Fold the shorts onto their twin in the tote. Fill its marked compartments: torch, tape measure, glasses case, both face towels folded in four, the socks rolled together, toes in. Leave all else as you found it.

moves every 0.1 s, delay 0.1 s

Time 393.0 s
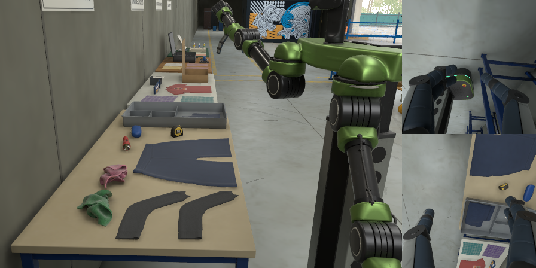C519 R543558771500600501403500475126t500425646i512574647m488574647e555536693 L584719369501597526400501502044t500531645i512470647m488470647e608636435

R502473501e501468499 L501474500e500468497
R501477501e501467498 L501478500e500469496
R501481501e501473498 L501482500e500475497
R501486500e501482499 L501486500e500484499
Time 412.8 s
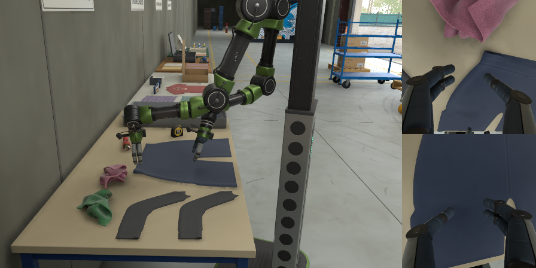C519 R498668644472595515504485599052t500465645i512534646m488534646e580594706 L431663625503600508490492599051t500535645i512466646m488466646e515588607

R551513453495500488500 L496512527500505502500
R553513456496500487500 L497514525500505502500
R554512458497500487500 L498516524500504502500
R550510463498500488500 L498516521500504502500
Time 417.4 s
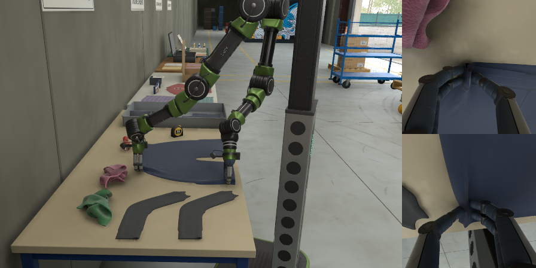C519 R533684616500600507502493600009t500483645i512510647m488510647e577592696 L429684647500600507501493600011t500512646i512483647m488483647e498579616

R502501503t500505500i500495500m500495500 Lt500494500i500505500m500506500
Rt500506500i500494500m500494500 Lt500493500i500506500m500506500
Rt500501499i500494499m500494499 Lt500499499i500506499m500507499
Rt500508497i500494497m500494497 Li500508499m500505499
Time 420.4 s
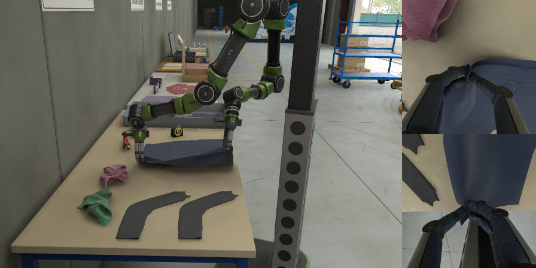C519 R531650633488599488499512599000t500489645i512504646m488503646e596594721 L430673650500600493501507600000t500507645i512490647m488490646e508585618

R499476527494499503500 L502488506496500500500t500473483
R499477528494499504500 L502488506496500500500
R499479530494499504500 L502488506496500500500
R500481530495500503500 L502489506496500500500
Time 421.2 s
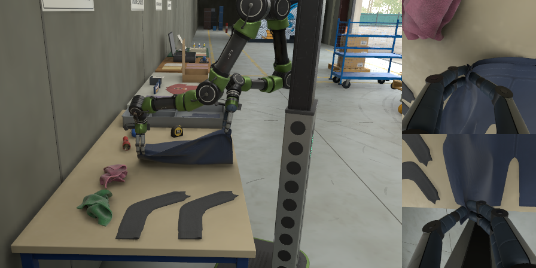C519 R531636651481595476496523597000t500489645i512504646m488503646e613590729 L430666653500599485501515599000t500507644i512490647m488490646e510585620

hold
R501498504
hold
hold
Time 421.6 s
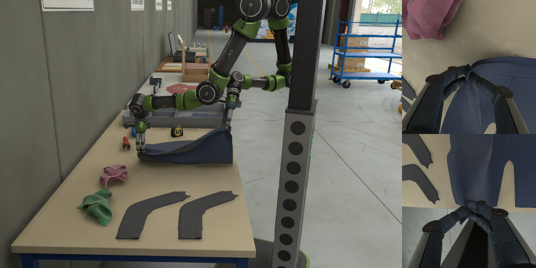C519 R531635655479594475496525597000t500489645i512503646m488503646e616588729 L430665654500599483501517599000t500507644i512490647m488490646e510585621

hold
hold
hold
R501500499
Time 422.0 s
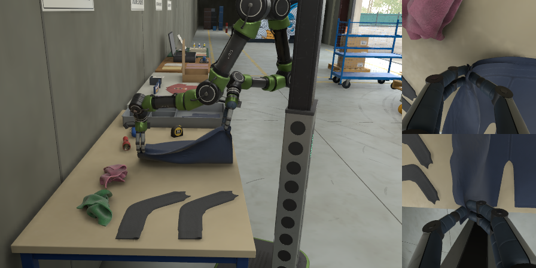C519 R531635655479594475496525597000t500489645i512503646m488503646e617588729 L430665654500599483501517598000t500507644i512490647m488490646e510585621

R501500498
hold
L500500499
hold
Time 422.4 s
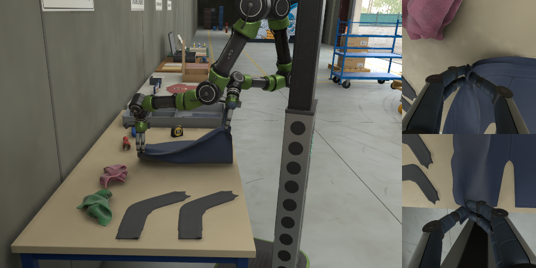C519 R531635654479594475496525597000t500489645i512503646m488503646e616589729 L430665654500599483501517598000t500507644i512490647m488490646e510585621

hold
L501499500
hold
B500499500
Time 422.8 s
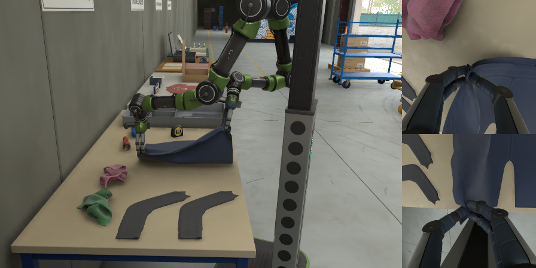C519 R530635654479594475496525597000t500489645i512503646m488503646e616589729 L430665654500599483501517599000t500507644i512490647m488490646e510585621

B503493500
B507481500
B512468500
B516456500
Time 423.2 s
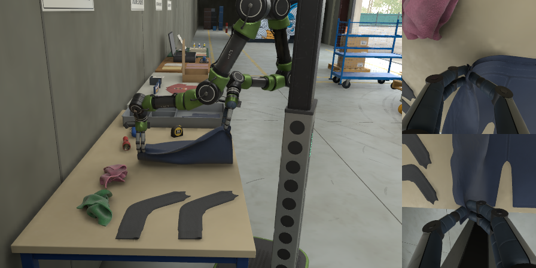C519 R530635658479595475496524597000t500489645i512503646m488503646e616589732 L430665657500599484501516599000t500507644i512490647m488490646e510585624

B520447500
B522440500
B523438500
B523438500
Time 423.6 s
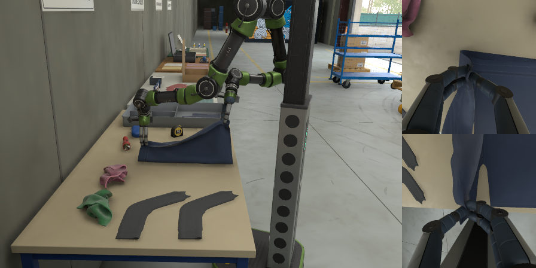C519 R531635684479594475496525597000t500489645i512503646m488503646e617588754 L430665683500598483501517598000t500507644i512490647m488490646e510585646

B522442501
B519447501
R501500498500500500500 B516456500
B512466500
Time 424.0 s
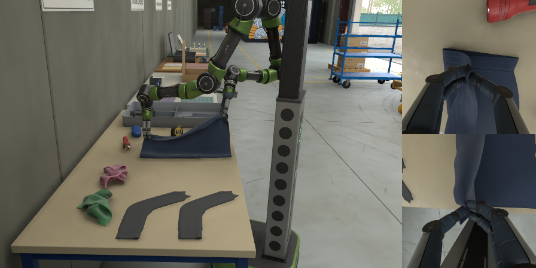C519 R531635709479594474496525597000t500489645i512503646m488503646e616589780 L431665708500598482501518598000t500507644i512490647m488490646e511585672

B508479500
hold
hold
hold
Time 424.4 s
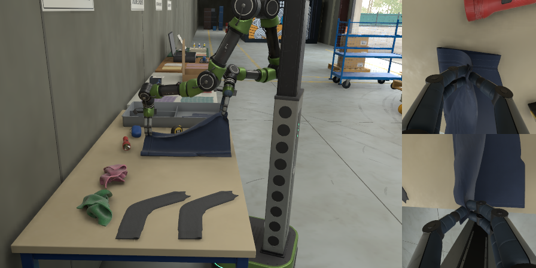C519 R531635717479594474496526597000t500489645i512503646m488503646e616589791 L431665716500598482501518598000t500507644i512490647m488490646e511585683

R501499497
hold
hold
hold
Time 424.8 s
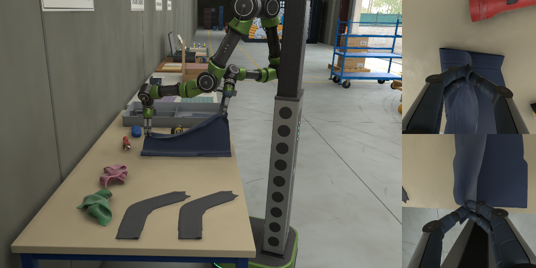C519 R531635715479595475496525597000t500489645i512503646m488503646e617589790 L431665714500599483501517599000t500507644i512490647m488490646e511585682

hold
hold
hold
hold
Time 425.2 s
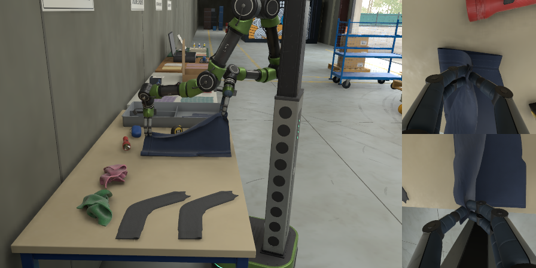C519 R531635716479594474496525597000t500489645i512503646m488503646e617589790 L431665715500598483501517598000t500507644i512490647m488490646e511585682

R501502503499500500500 L501500500499500500500
R501504508498500499500 L500500501498500500500
R501508514497500498500 L500501502496500501500
R502512518496499498500 L500502502495500501500
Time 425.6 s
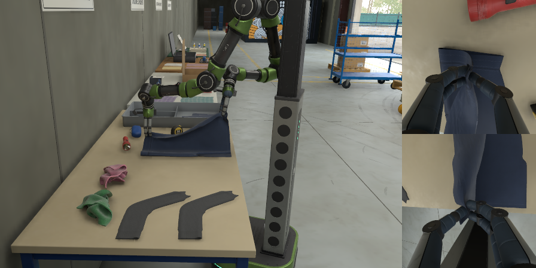C519 R531636717480594473496527596000t500489645i512503646m488503646e617588790 L431665715500598481501519598000t500507644i512490647m488490646e510585683

R502517523496499497500 L500505502493500501500
R502521527495499496500 L500507502491500501500
R502525528494500496500 L500508502490500502500
R502526528493500496500 L499509502490500502500
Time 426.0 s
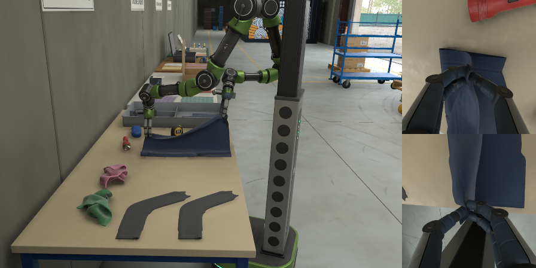C519 R532641725483593468496532595000t500489645i512503646m488503646e622587785 L430667715499596474500526596000t500507644i512490647m488490646e509584685

R502528526493499496500 L499510502491499502500
R502529525494499496500 L499510502491499501500
R502531523494499496500 L500511502491500502500
R502532522494499496500 L500511502490500502500
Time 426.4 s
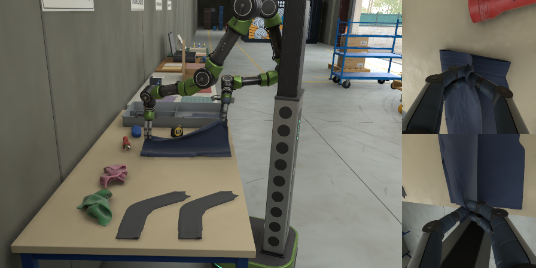C519 R532651733488591460497540592000t500489645i512503646m488503646e623588777 L430670716497593463499537593000t500507644i512490647m488490646e507583688

R502533520494499495500 L501512502490500502500
R502534519494499495500 L500512503490500502500
R502535517494499495500m500479488 L501513502491500501500
R502536515494499496500 L500513503491500501500
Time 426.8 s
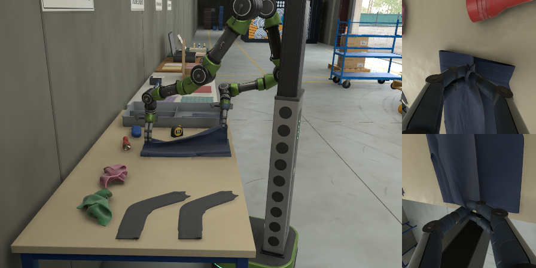C519 R533662740492588453498547588000t500489645i512503646m488503646e618590770 L430674716495588453498547588000t500506644i512490647m488490646e504580692

R502536513494499496500 L500514502491499501500
R502536511494500496500 L501512502491500502500
R502533509495500496500 L502507501e465462524
R503528506496500497500 L503503500496500501500e475471516
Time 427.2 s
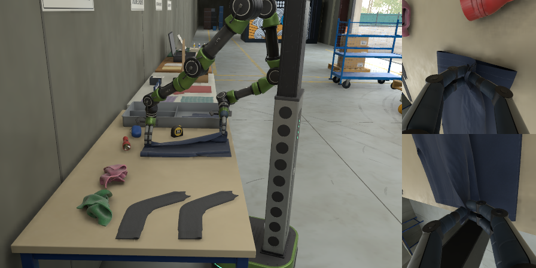C519 R534674744496584447500553585000t500489645i512503646m488503646e609592768 L429679717493583444497556583000t500506644i512490648m488490646e495571700

R503518503498499498500
R502509501
hold
hold
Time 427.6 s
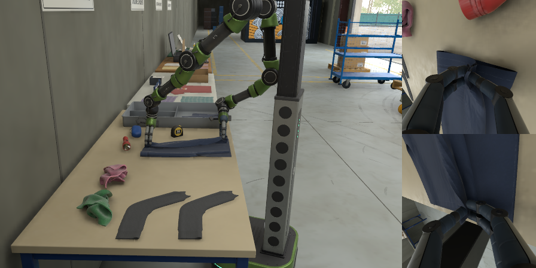C519 R534680745498583444500556583000t500489645i512503646m488503646e603593769 L430680717493581442496558582000t500506644i512490648m488490646e489564704

hold
hold
R501496497 L500498498501500500500e513515491
R501491493500500501500 L501496495502500500500e526529483
R502485486499500502500 L502493492504501500500
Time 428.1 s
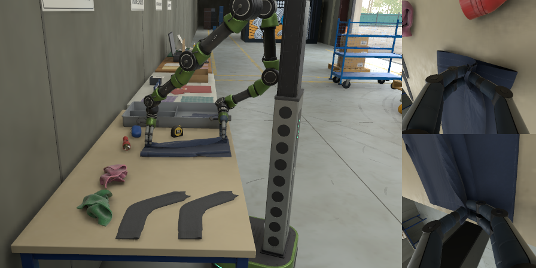C519 R534679745498583444500556583000t500489645i512503646m488503646e603593769 L430680717493582442496557582000t500506644i512490648m488490646e490565704

R502480481499500503500 L503490489505501500500
R502474475499500504500 L503487486506501500500
R502469471499500505500 L502485483507501500500
R502466467499500506500 L502485482507501500500
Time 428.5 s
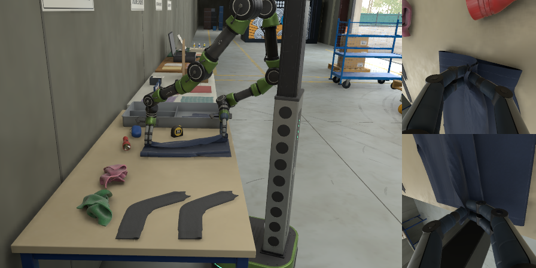C519 R534674740496583444499556583000t500489645i512503646m488503646e608592769 L430677714493584447497553585000t500506644i512490648m488490646e501577695

R502465466499500506500 L502484481508501499500
R503465465498500506500 L502484481508501499500
R503466464498501506500 L502484481508501499500
R502467464498501506500 L502484480508500500500
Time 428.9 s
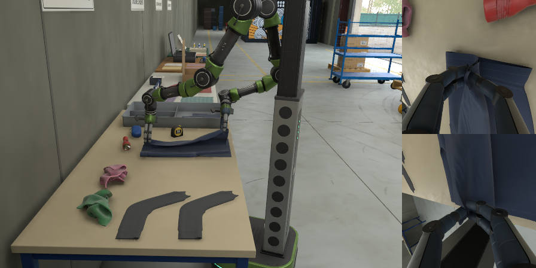C519 R534663729491582444495556583000t500489645i512503646m488503646e616590773 L430672709494589455499545589000t500506644i512490648m488490646e508583687

R503468463498500506500 L502484480507500500500
R503468462499500506500 L501484479507500499500
R503469462499500506500 L501484479507501499500
R503469461499500507500 L501484478508501498500
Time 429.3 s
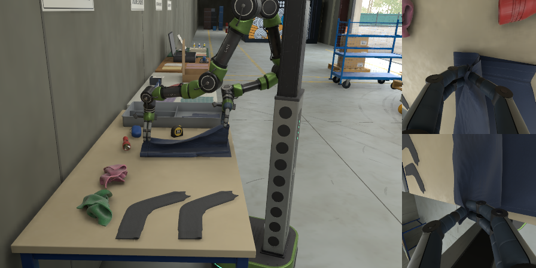C519 R534652717486581443492556582000t500489645i512503646m488503646e620589781 L430667702494592462499538593000t500506644i512490648m488490646e513586682

R502470461499500507500 L501484478508500498500
R503470460499500507500 L501483477507500498500
R503471460500500506500 L502483476507500498500
R503472459500500506500 L502483476507500499500
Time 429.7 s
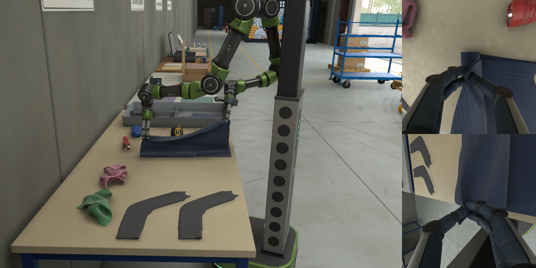C519 R534643704480580444488555583000t500489645i512503646m488503646e617588789 L430662696496596471500529596000t500506644i512490648m488490646e515588678

R503473459500500506500 L501483476507500499500
R503476462499500506500 L501485478507500499500
R503480467499500505500 L501486481506500499500
R503484475499500504500 L502489485505500499500
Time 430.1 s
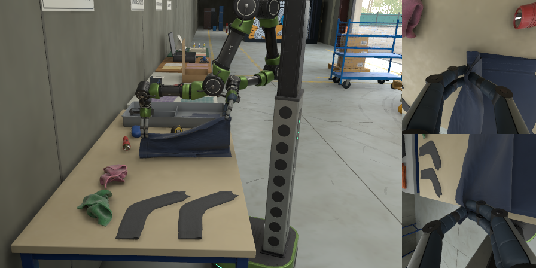C519 R533634691475579444484553583000t500489645i512503646m488503646e610590792 L430657688498598478501522598000t500506644i512490647m488490646e516588674

R502489482500500503500 L502492489503500499500
R502497492 L501497495
R502506501500500500500 L501502501499500500500
R501515509499500498500 L500507506498500501500
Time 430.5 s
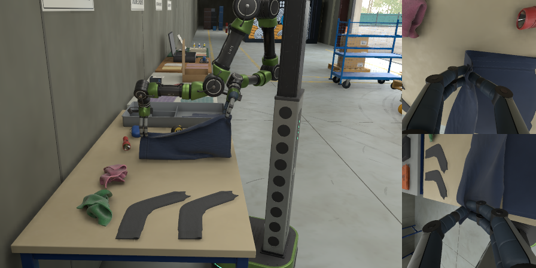C519 R533630684472578444482553583000t500489645i512503646m488503646e606591792 L430655684499599483501517599000t500506644i512490647m488490646e516588672

R501519513 L501510508
R501516511499500498500 L501508507498500501500
R502509507500500499500 L501504504499500501500
hold
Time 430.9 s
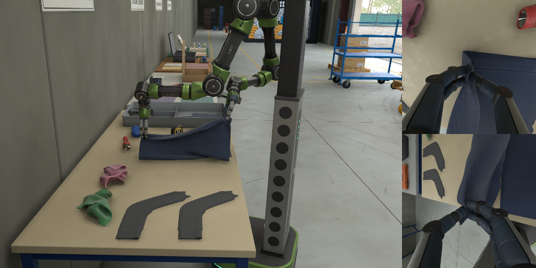C519 R533635687473578444484554583000t500489645i512503646m488503646e607591792 L430658686499598481501519598000t500506644i512490647m488490646e516588673

hold
hold
hold
R501512508500500499500 L500506506499500501500
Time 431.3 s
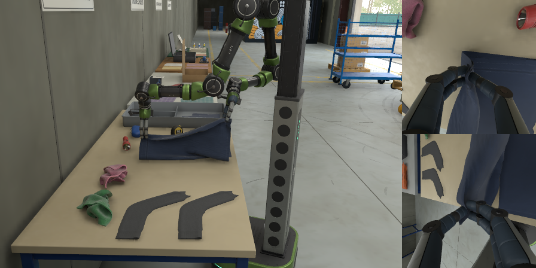C519 R534636687474578444484554583000t500489645i512503646m488503646e608590792 L430658686498598481501519598000t500506644i512490647m488490646e516588673

R500524517500500497500 L500513511497500502500
R500534526500500495500 L500518516496500503500
R500536529499500495500 L500519517496500504500
R501535531499500495500 L500518518496500504500
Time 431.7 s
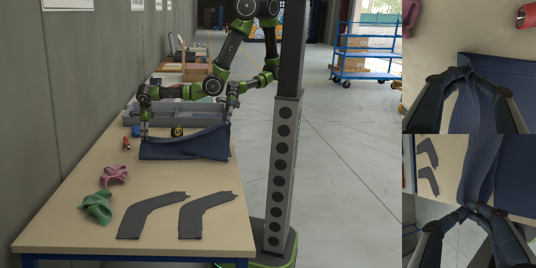C519 R534643693477579444486555583000t500489645i512503646m488503646e610590792 L429662689496597478501522597000t500506644i512490647m488490646e516588674

R501535532500500495500 L501518518496500504500
R500534533500500494500 L501517518496500503500
R500533533500500494500 L501516519496500503500
R500530533500500494500 L500515518496500503500
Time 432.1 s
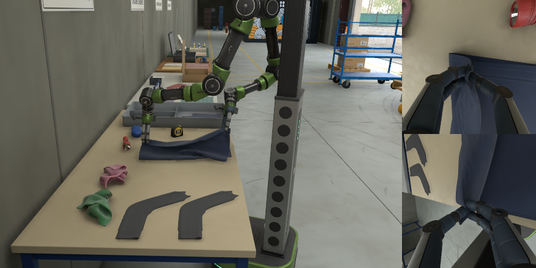C519 R534655703481580443489556582000t500489645i512503646m488503646e614590788 L430668695492596473499527596000t500506644i512490647m488490646e516588677

R500527532501500495500 L500514518496500504500
R500524530501500495500 L500511517496499504500
R500521528501500496500 L501510515
R500519527500500496500 L501509515498500503500
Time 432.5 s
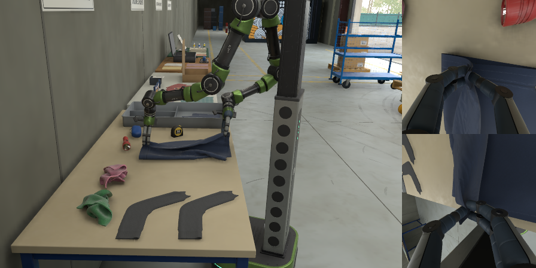C519 R534664714486581442492557582000t500489645i512503646m488503646e615590782 L430673701488594469498531595000t500506644i512490648m488490646e516588679

R499518526500500496500 L501508514498500503500
R499518527501500496500 L501508514498500503500
R500517527501500496500 L500507514497500503500
R500516528501500496500 L500508514
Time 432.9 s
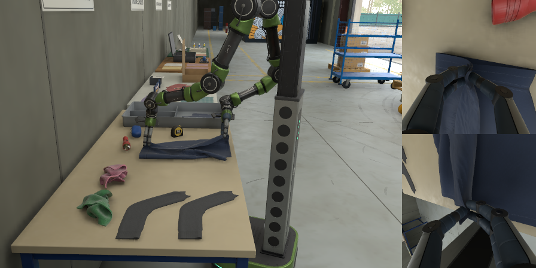C519 R534670723490581442495558582000t500489645i512503646m488503646e613591777 L430676705486593466497533594000t500506644i512490648m488490646e515587682

R499515528501500496500 L500507515497500502500
R499515528501500495500 L501507515498499502500
R500515528501500495500 L501506515498499503500
R500514529500500496500 L501506514498499503500
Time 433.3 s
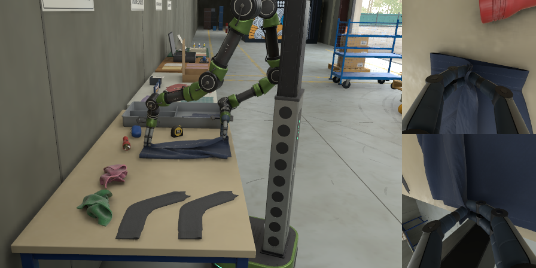C519 R534675732494582442498558582000t500489645i512503646m488503646e610592772 L430679710484592463495536593000t500506644i512490648m488490646e513586685

R500513529500500496500 L500505514498500503500
R500511526500500497500 L500504513498500502500
R500509523501499497500 L501503511498500502500
R500507518501499497500 L501502509
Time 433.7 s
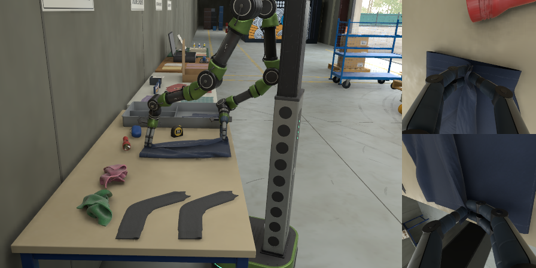C519 R535680741497581442500558581000t500489645i512503646m488503646e604593770 L430680715481590461494538592000t500506644i512490648m488490646e512585687

R500505513 L501502506
R501503508
hold
hold
